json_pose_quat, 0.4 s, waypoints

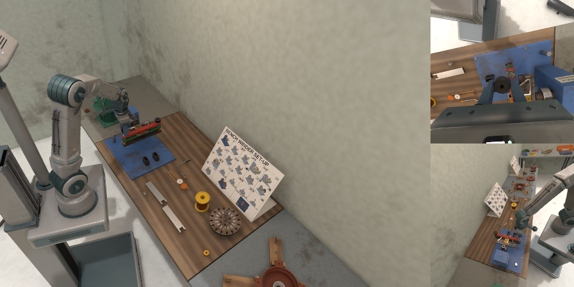R 305 315 1056, 1 0 -100, -23 97 0, 34. Base. Camera 311 -853 2033, 30 67 -68, 94 -33 9
{"arm": {"position": [0.305, 0.315, 1.056], "rotation": [0.003, -0.115, 0.993, -0.001], "gripper": 0.034}, "base": [0.000, 0.000, 0.000]}

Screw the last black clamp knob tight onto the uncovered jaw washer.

{"arm": {"position": [0.295, 0.338, 1.047], "rotation": [0.003, -0.168, 0.986, 0.001], "gripper": 0.024}}
